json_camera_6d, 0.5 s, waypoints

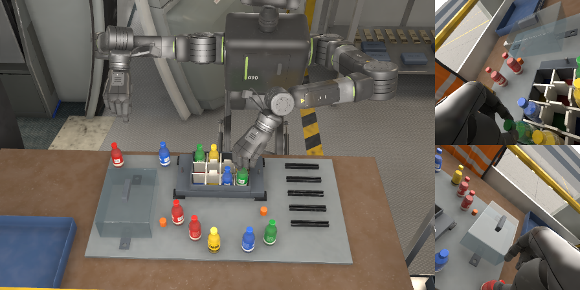R -267 -89 1284, 0 73 69, -3 69 -72, 20, tips 15 23 125, 15 71 125, 6 44 75, -10 40 66, -22 39 60. L 74 60 1261, -4 72 70, 73 -46 51, 3, tips 15 -33 124, 16 -58 125, 7 -45 62, -10 -42 56, -22 -41 51. Base. Camera 1087, 0 -69 -73
{"right": {"position": [-0.267, -0.089, 1.284], "rotation": [1.000, 0.022, -0.022, -0.031, 0.688, -0.725], "gripper": 0.020, "thumb": [0.015, 0.023, 0.125], "index": [0.015, 0.071, 0.125], "middle": [0.006, 0.044, 0.075], "ring": [-0.010, 0.040, 0.066], "little": [-0.022, 0.039, 0.060]}, "left": {"position": [0.074, 0.060, 1.261], "rotation": [-0.685, -0.527, 0.504, 0.728, -0.457, 0.511], "gripper": 0.003, "thumb": [0.015, -0.033, 0.124], "index": [0.016, -0.058, 0.125], "middle": [0.007, -0.045, 0.062], "ring": [-0.010, -0.042, 0.056], "little": [-0.022, -0.041, 0.051]}, "base": [0.000, 0.000, 0.000]}

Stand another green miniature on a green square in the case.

{"right": {"position": [-0.267, -0.090, 1.283], "rotation": [1.000, 0.022, -0.022, -0.031, 0.688, -0.725], "gripper": 0.020, "thumb": [0.015, 0.022, 0.125], "index": [0.015, 0.072, 0.125], "middle": [0.006, 0.044, 0.075], "ring": [-0.010, 0.040, 0.066], "little": [-0.021, 0.039, 0.060]}, "left": {"position": [0.074, 0.072, 1.273], "rotation": [-0.685, -0.523, 0.507, 0.728, -0.456, 0.513], "gripper": 0.000, "thumb": [0.018, -0.046, 0.120], "index": [0.018, -0.045, 0.121], "middle": [0.007, -0.045, 0.062], "ring": [-0.010, -0.043, 0.056], "little": [-0.021, -0.041, 0.051]}, "base": [0.000, 0.000, 0.000]}
